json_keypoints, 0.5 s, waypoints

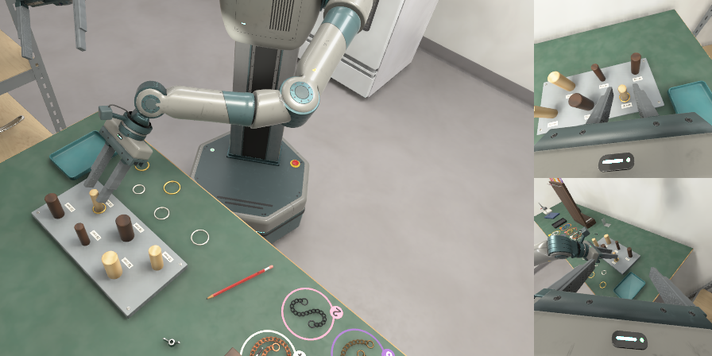R 491 -462 301, 77 25 -58, 8 -95 -30, 128. L 713 -319 88, 51 -43 -74, -64 -77 0, 46. Camera 1278 70 923, -64 0 -77, -13 99 11
{"right": {"points": [398.0, -491.8, 371.3, 484.4, -391.3, 323.2, 496.8, -532.1, 279.1]}, "left": {"points": [650.9, -266.9, 176.9, 691.2, -344.0, 87.9, 733.9, -293.2, 87.9]}}

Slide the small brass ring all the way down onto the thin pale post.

{"right": {"points": [398.0, -491.6, 371.2, 484.5, -391.2, 323.1, 496.9, -532.0, 279.2]}, "left": {"points": [603.1, -225.5, 259.2, 643.2, -302.5, 170.0, 685.9, -251.7, 170.0]}}
